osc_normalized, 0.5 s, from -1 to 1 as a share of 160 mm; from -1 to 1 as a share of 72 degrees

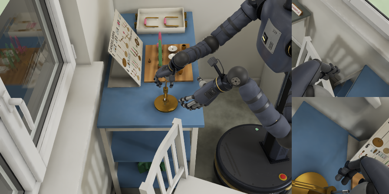R 587 -90 144, -15 -7 -99, 85 -52 -9, 42, tips 15 18 124, 24 75 125, 6 76 125, -10 40 66, -21 39 59. L 551 219 394, 25 -80 -55, -75 -52 42, 96, tips 15 12 123, 21 -106 124, 4 -106 125, -13 -107 122, -28 -104 102. Base. Camera 843 1122 1332, -9 -69 -72, -98 18 -6

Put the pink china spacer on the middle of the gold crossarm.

[-0.075, -0.549, 0.274, 0.054, -0.051, -0.015, -0.02, 0.000, 0.000, 0.000, 0.000, 0.000, 0.000, 0.000, 0.000, 0.000, 0.000, 0.000, 0.000, 0.000, 0.000, 0.000, 0.000, 0.000, 0.000, 0.000, 0.000, 0.000, -1.00, 0.000, 0.000, 0.000, 0.000, 0.000, 0.000, 0.000, 0.000, 0.000, 0.000, 0.000, 0.000, 0.000, 0.000, 0.000, 0.000, 0.000, 0.000]
